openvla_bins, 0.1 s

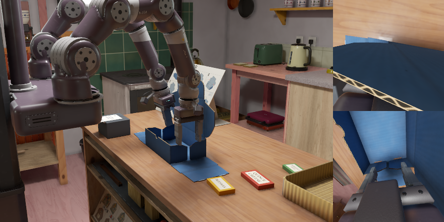R 80 102 1264, 1 96 27, 90 -13 42, 70. L 9 48 1464, 22 92 33, 44 21 -87, 0. Base. Camera 516, -1 -96 -26

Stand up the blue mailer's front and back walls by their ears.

128 128 128 128 128 128 190 128 128 128 128 128 128 80 128 128 128
